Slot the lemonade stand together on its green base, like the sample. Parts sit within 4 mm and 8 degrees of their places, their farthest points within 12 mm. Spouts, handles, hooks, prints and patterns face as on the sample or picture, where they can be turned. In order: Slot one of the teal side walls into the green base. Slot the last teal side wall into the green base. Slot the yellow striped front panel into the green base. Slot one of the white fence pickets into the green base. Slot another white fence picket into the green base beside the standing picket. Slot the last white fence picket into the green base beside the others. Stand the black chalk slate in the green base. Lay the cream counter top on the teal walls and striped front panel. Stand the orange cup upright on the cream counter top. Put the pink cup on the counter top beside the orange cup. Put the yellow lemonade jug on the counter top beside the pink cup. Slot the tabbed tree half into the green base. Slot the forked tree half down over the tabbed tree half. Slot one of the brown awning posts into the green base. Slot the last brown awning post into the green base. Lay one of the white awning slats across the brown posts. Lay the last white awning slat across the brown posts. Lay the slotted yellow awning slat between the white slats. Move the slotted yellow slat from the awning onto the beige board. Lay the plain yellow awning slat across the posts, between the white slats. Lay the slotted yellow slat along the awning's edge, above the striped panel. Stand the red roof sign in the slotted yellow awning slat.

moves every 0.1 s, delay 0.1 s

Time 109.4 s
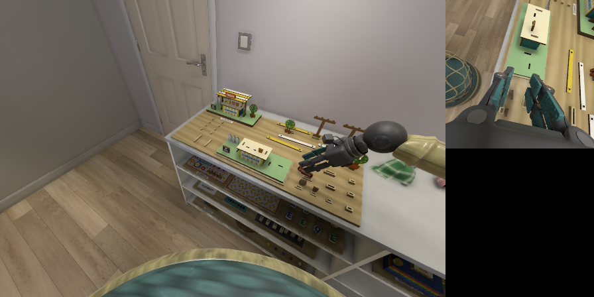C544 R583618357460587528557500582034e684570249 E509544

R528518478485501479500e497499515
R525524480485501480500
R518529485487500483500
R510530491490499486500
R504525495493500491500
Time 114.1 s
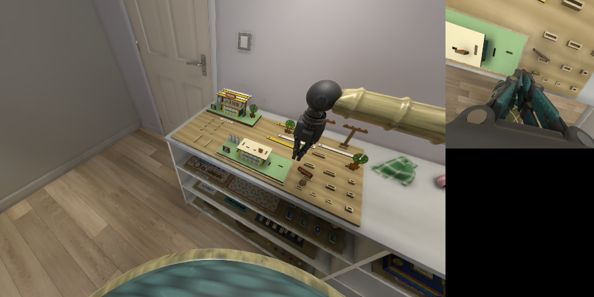C544 R568611367500600500581500441005e667556295 E509544

R464499525500545501500e474492536
R463501526500545500500e472492536
R462503527501545500500e469491536
R463504526501543500500e468492534
R474503518501530500500e478497523
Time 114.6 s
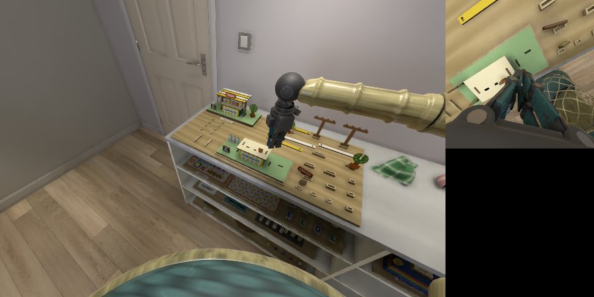C544 R548612381500600499510499400005e652552315 E509544

R487502509501514500500
R495501504501507501500
R496501503500506501500
R494502503500505500500
R493502504500505499500
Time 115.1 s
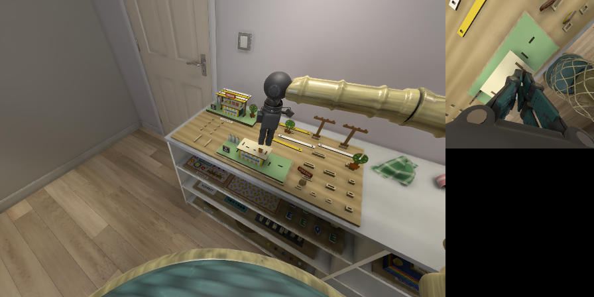C544 R542613386500600500485500401005e645551322 E509544

R494501504500505500500
R495501504500505500500
R495502503500505500500
R494502503500506500500
R494501504500506500500
